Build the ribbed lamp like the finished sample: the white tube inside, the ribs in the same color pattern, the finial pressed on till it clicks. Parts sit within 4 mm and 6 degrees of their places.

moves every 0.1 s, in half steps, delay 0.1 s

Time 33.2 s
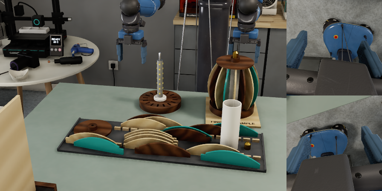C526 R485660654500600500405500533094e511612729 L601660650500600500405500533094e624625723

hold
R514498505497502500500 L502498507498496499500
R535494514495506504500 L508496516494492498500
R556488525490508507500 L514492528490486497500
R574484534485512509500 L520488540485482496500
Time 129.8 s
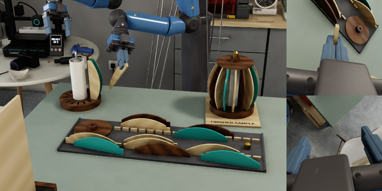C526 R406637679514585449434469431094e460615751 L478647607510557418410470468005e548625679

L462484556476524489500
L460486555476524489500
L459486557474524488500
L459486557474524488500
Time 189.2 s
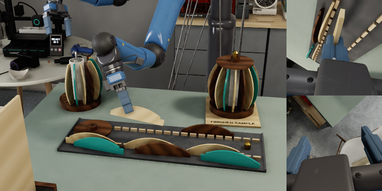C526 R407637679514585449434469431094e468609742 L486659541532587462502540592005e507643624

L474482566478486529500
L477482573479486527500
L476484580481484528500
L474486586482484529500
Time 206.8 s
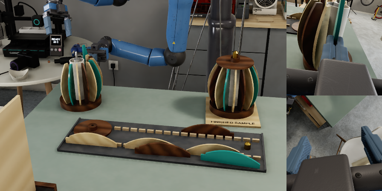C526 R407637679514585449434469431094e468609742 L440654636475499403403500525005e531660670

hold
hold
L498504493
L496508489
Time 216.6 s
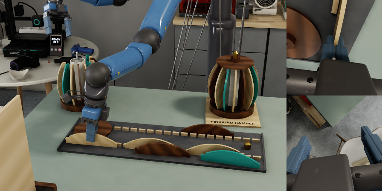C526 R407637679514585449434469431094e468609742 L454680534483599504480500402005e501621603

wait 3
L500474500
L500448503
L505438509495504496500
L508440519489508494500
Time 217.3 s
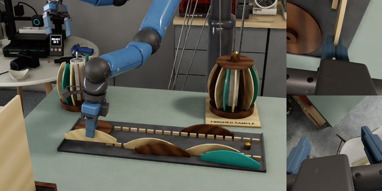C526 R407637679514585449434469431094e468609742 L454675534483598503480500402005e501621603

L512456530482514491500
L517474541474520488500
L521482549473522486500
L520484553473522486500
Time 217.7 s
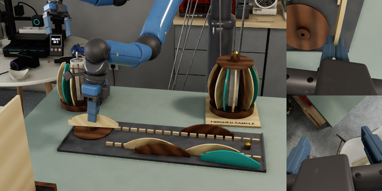C526 R407637679514585449434469431094e468609742 L457665540489599491470488406005e502631611

L521484554471522485500
L522482557472522484500
L522480560474522485500
L523478563474520485500
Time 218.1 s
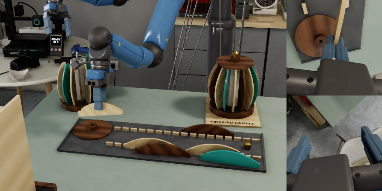C526 R407637679514585449434469431094e468609742 L462661552496595471452472417005e505643626

L523476568472522484500
L524472571472522484500
L524470577473522482500
L525470582475522483500
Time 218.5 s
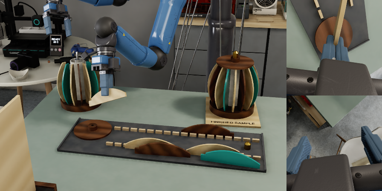C526 R407637679514585449434469431094e468609742 L467655567500587451436463433005e510652642

L524470587476522482500
L520474589476520479500
L516480591476520479500
L513486591476522479500
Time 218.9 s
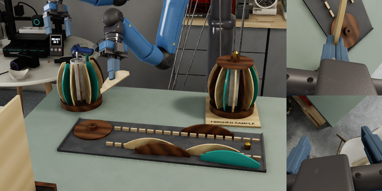C526 R407637679514585449434469431094e468609742 L472649586502576435421462452005e519658657

L506492590476522479500
L499496590476520479500
L489500590473520479500
L478506591475522481500
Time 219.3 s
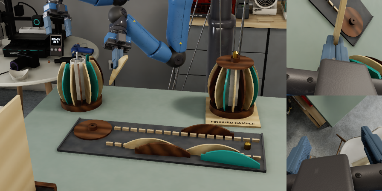C526 R407637679514585449434469431094e468609742 L474646606502562422409468472005e533660668

L467508588475522481500
L460510588473522482500
L450512585473522482500
L441512581473522482500
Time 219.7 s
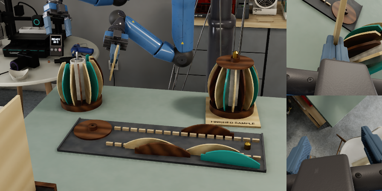C526 R407637679514585449434469431094e468609742 L468647626496545411403478493005e539660668

L428512571472520484500
L418512561472520484500
L414512543475520483500
L416514521478518486500
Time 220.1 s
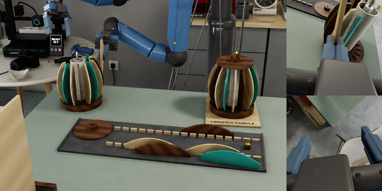C526 R407637679514585449434469431094e468609742 L453650641487527405401491511005e532660670

L441514485486512492500
L470514454
L486516449
L492514458
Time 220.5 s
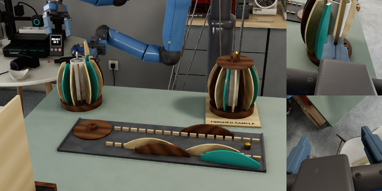C526 R407637679514585449434469431094e468609742 L440652639480518404402500520005e527659672

L494508478
hold
hold
L500498500
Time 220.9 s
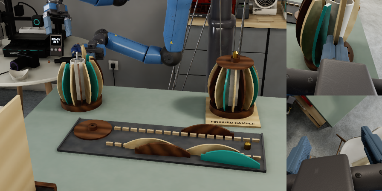C526 R407637679514585449434469431094e468609742 L439655634480518404402500520005e527660671

L501500498
L499504492
L497510488
L498516493
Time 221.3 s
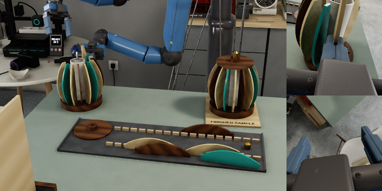C526 R407637679514585449434469431094e468609742 L439655633480518404402500521005e527660671

L500520497
L500516500
L500512500
L500512500
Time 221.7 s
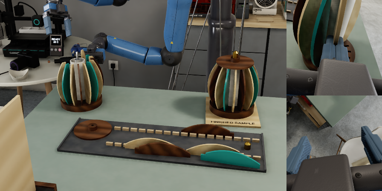C526 R407637679514585449434469431094e468609742 L439659632480518404402500520005e528660671

L500510500
L500508500
hold
hold
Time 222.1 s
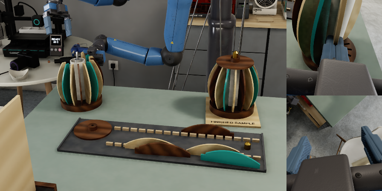C526 R407637679514585449434469431094e468609742 L439661632480518404402500521005e528660671

hold
L502504501500502500500
L503510500500504500500
L506508499500512500500
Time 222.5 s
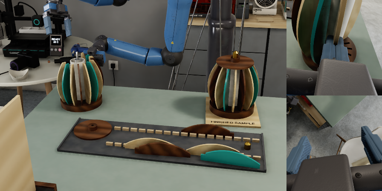C526 R407637679514585449434469431094e468609742 L439662632479518404402500522005e528660670

L510504497500518500500
L514502495500526500500
L515502494500534500500
L516502492498538499500
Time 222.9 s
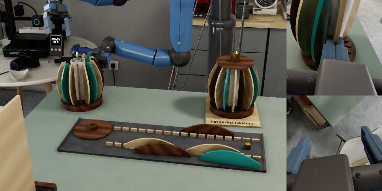C526 R407637679514585449434469431094e468609742 L441662631465518408406500535005e537660668

L515502491498538499500
L512502491500534500500
L509502495500530500500
L506502495498524499500
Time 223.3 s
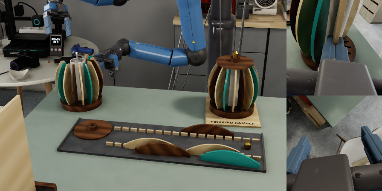C526 R407637679514585449434469431094e468609742 L444662629444518419418500557005e554658666

L505502496500518500500
L503500500500512500500
hold
hold
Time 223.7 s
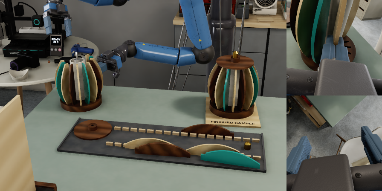C526 R407637679514585449434469431094e468609742 L445662629437517424423500564005e562656667

hold
hold
L499500502500506500500
hold
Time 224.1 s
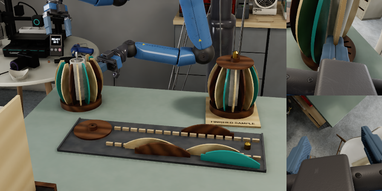C526 R407637679514585449434469431094e468609742 L445662629437517424423500564005e562656667

L499500502500508500500
hold
L499500502500508500500
hold
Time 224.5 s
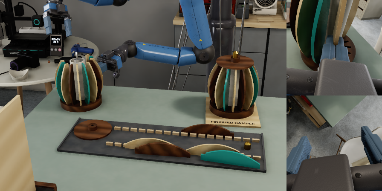C526 R407637679514585449434469431094e468609742 L445662629436517425424500565005e562656667

hold
hold
hold
hold
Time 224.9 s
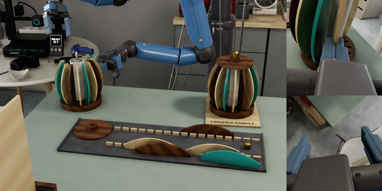C526 R407637679514585449434469431094e468609742 L445662629436517425424500565005e562656667

L499500502500502500512
hold
hold
L498500503500504500500
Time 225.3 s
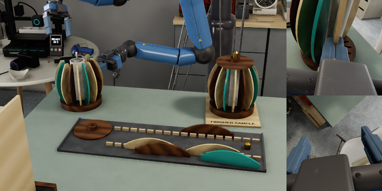C526 R407637679514585449434469431094e468609742 L445662629437517424423500564005e562656667

hold
L500500500
L502500501
L513496515
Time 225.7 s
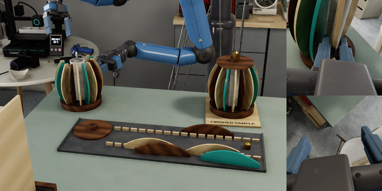C526 R407637679514585449434469431094e468609742 L445662629436517425424500565017e562656667

L528490529
L534488531502500491500
L536488525505498481500
L531490512509498472500
